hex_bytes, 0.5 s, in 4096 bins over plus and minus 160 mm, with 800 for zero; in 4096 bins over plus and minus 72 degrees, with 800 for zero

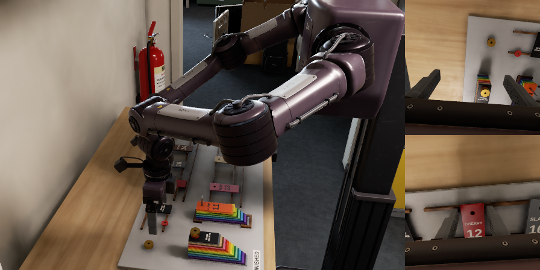R -122 860 1163, 0 100 0, 12 0 99, 48. L -93 698 801, 0 100 0, 12 0 99, 110. Base. Camera 1632, 1 50 86, 100 -3 0

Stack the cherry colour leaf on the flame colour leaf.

8007FE804800800800B09800800800800800800000800800800
